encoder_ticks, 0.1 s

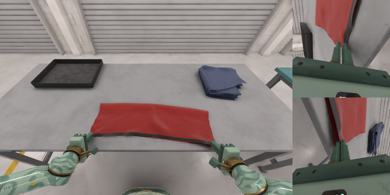R joints 19 76 -82 128 -22 -67 40, 331 -326 824, 81 1 -59, 59 0 81, 2. L joints 13 64 -66 125 -12 -67 25, 377 283 820, 81 -1 -58, -58 -1 -81, 6. Torso joints 353. Base. Head 0 49. Camera 138 -1 1386, 66 0 -75, 0 -100 0
2267,2912,1113,3505,1798,1282,2508,2,2194,2781,1296,3468,1906,1285,2337,6,353,0,0,2048,2047,2602

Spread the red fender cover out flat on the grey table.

2267,2911,1113,3506,1798,1281,2507,0,2194,2784,1296,3465,1908,1290,2336,8,352,0,0,2048,2045,2602
